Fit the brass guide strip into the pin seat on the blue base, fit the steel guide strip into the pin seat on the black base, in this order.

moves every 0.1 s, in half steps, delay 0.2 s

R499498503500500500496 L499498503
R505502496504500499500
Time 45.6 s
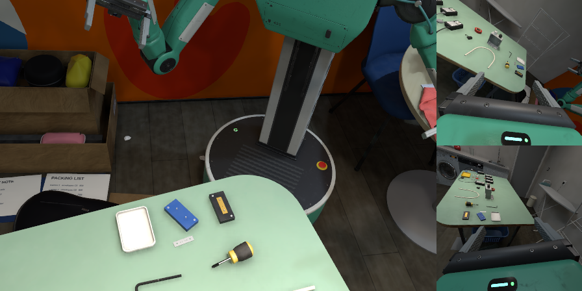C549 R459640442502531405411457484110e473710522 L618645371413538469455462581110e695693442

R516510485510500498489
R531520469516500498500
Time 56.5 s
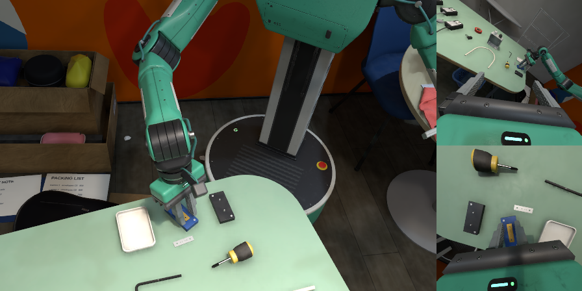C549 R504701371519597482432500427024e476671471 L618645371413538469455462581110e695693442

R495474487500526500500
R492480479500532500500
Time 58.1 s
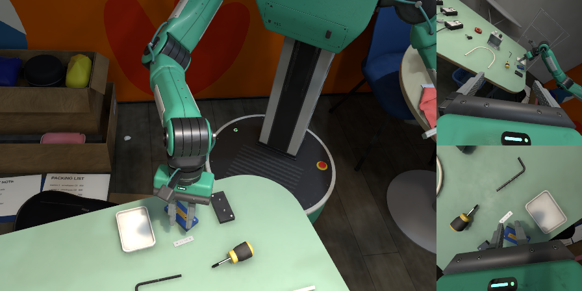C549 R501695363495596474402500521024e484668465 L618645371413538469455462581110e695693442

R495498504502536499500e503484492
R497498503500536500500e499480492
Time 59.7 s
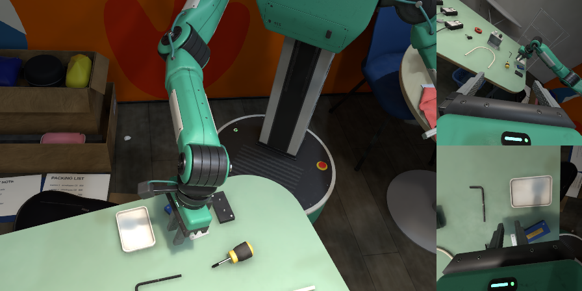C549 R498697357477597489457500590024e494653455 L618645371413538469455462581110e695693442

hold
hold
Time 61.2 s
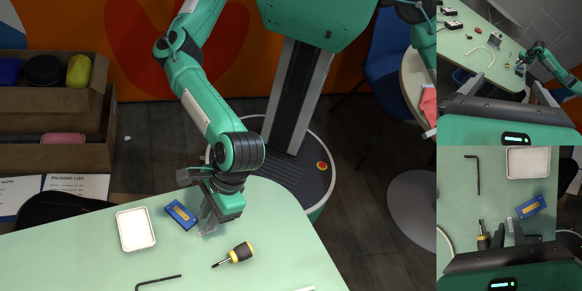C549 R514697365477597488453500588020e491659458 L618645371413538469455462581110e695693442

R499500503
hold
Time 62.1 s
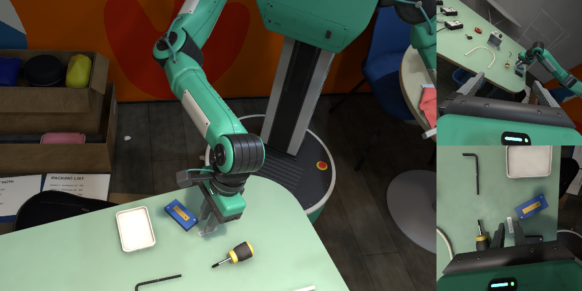C549 R514699365477597488453500588020e491660458 L618645371413538469455462581110e695693442

R500528504
R501518504
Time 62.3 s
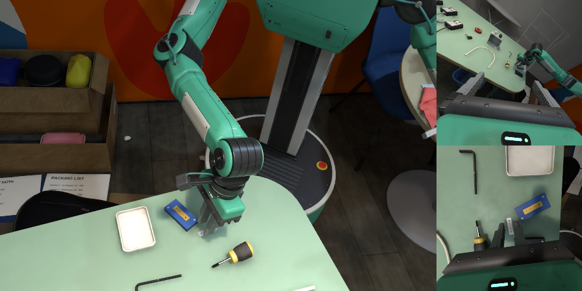C549 R514703365477597488453500588020e492661459 L618645371413538469455462581110e695693442

R499510503
R499506503
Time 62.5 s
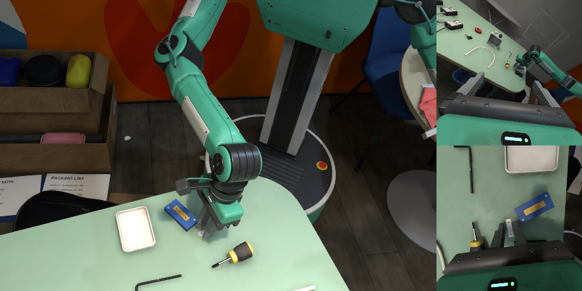C549 R514706365477597488453500588020e492662459 L618645371413538469455462581110e695693442

hold
hold
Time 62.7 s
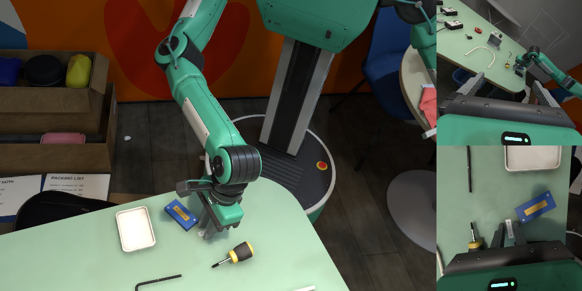C549 R514706365477597488453500588020e492662459 L618645371413538469455462581110e695693442

R499504503500500500480
hold
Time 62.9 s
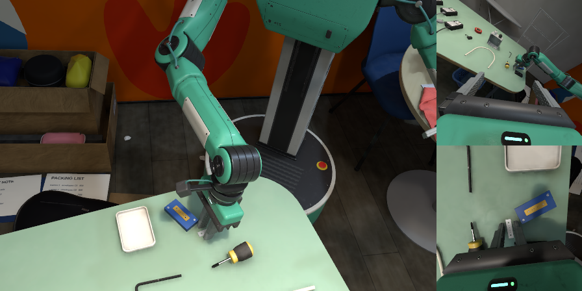C549 R514706365477597488453500588020e492662459 L618645371413538469455462581110e695693442

hold
hold
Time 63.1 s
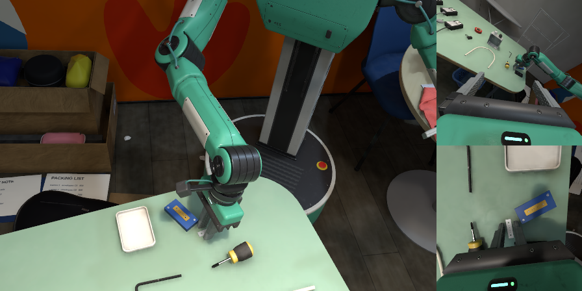C549 R514706365477596488453500588011e492662459 L618645371413538469455462581110e695693442

hold
hold
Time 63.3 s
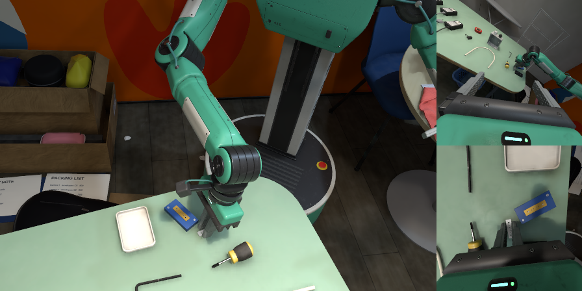C549 R514706365477596488453500588011e492662459 L618645371413538469455462581110e695693442

R499494503
R499484503
R499472503
R500466504500498500500
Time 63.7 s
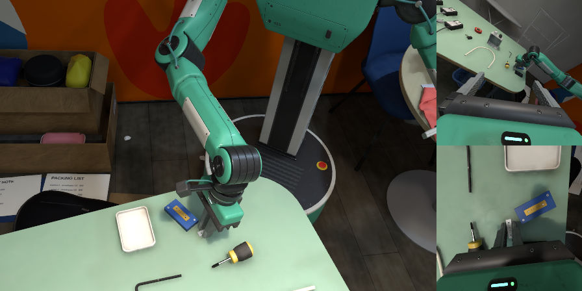C549 R514706365477597488453500588011e492662459 L618645371413538469455462581110e695693442

R500466504500490500500
R501468504500482500500
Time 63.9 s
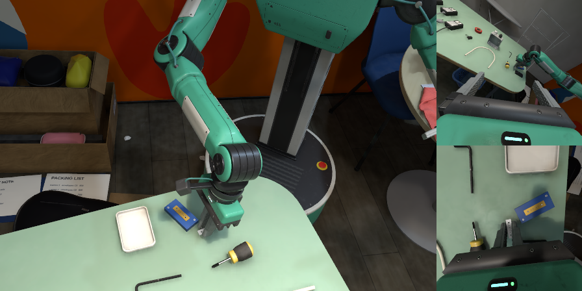C549 R514703365477597488453500588011e491660458 L618645371413538469455462581110e695693442

R503470507500472500500
R507472512500464500500
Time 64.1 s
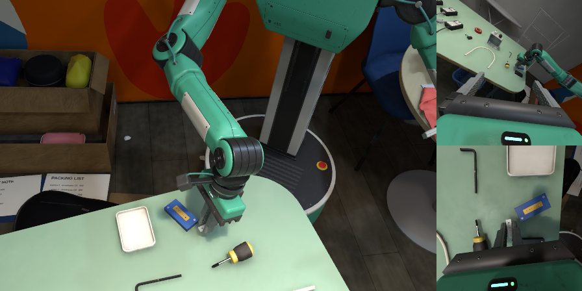C549 R514699365478597487449500586011e490659459 L618645371413538469455462581110e695693442

R510480520499462498500
R512488525499462498500
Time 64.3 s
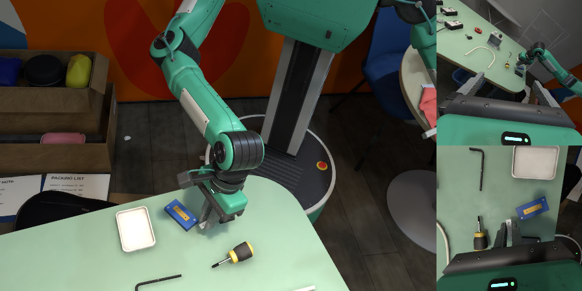C549 R515696366479597484439500579011e487659460 L618645371413538469455462581110e695693442

R515494529500462500500
R514496527500462500500
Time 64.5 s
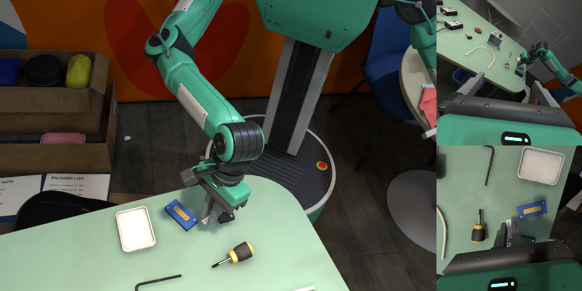C549 R516695368482597481428500569011e483659462 L618645371413538469455462581110e695693442

R510498520500462500500e484512515
R507498512499462498500
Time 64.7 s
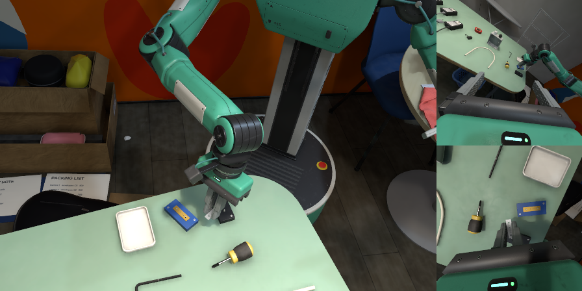C549 R518694371485597479419500558011e480660464 L618645371413538469455462581110e695693442

R505498507499462498500
R504498505498462501500
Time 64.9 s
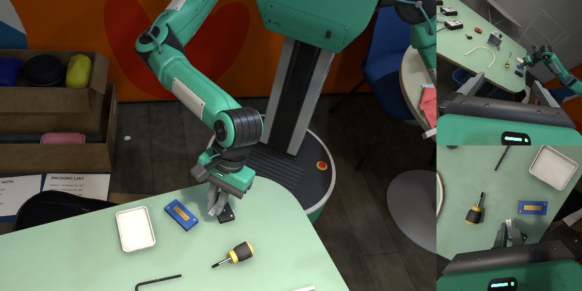C549 R519695373488597477411500545011e479662465 L618645371413538469455462581110e695693442

R504498505498462501500
R503498507500462500500
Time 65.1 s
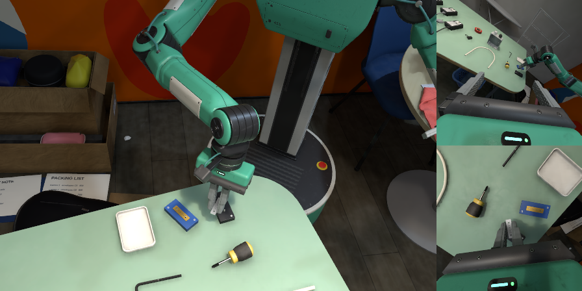C549 R519695373492597476405500532011e477661466 L618645371413538469455462581110e695693442

R506496511499462498500
R508498514499462498500
